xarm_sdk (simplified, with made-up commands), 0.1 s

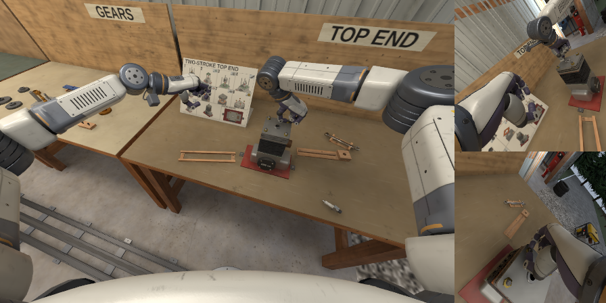R 610 -233 215, 0 0 -100, -5 -100 0, 2, tips 18 34 106, 19 58 108, 7 45 63, -10 42 56, -22 42 51. L 639 85 292, 22 -45 -87, -39 77 -50, 10, tips 18 -29 106, 18 -65 108, 6 -44 74, -10 -40 66, -21 -39 59. Base. Head 0 50. Camera 126 1 633, 64 0 -77, 0 -100 0
right.set_servo_cartesian([610.4, -233.3, 214.9, -179.8, 0.2, -3.0])
right.set_gripper_position(19)
right.move_thumb(17.8, 34.1, 105.7)
right.move_index(19.2, 57.7, 108.0)
right.move_middle(6.6, 44.9, 63.0)
right.move_ring(-9.9, 42.4, 55.8)
right.move_little(-21.8, 42.0, 50.5)
left.set_servo_cartesian([639.0, 85.0, 291.6, -150.0, 0.0, -153.4])
left.set_gripper_position(91)
left.move_thumb(17.5, -28.9, 106.3)
left.move_index(17.7, -64.7, 107.8)
left.move_middle(6.5, -43.8, 74.0)
left.move_ring(-10.2, -40.4, 65.9)
left.move_little(-21.2, -38.8, 59.3)
base.move(0.0, 0.0, 0.0)
head.move(0.0, 50.4)

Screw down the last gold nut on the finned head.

right.set_servo_cartesian([610.5, -233.2, 213.9, -179.8, 0.2, -32.0])
right.set_gripper_position(0)
right.move_thumb(17.9, 40.0, 103.1)
right.move_index(19.4, 49.8, 103.7)
right.move_middle(6.6, 44.9, 62.9)
right.move_ring(-10.4, 41.9, 56.4)
right.move_little(-21.4, 42.0, 50.4)
left.set_servo_cartesian([639.3, 84.3, 291.9, -150.1, 0.0, -153.4])
left.set_gripper_position(93)
left.move_thumb(17.9, -28.5, 106.0)
left.move_middle(5.7, -43.8, 73.7)
left.move_ring(-10.3, -40.4, 65.9)
left.move_little(-20.7, -38.8, 59.1)
head.move(-0.1, 50.4)
